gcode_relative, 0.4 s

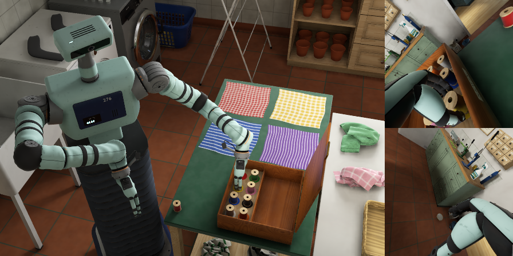R 404 5 270, 0 0 -100, 100 0 0, 81, tips 13 -10 103, 18 89 104, 3 90 105. L 341 459 74, 0 0 -100, -88 47 0, 40, tips 13 -13 104, 18 -66 105, 3 -66 106. Base. Camera 1386 -110 1550, -68 25 -69, 39 92 -5

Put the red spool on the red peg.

T2 G91 G1 X-0.4 Y-3.3 Z29.8 A0.0 B0.0 C0.0 S44.1
T2 M100 (thumb) -0.3 1.9 0.0
T2 M100 (index) 0.1 -1.8 0.0
T2 M100 (middle) 0.0 -1.9 0.1
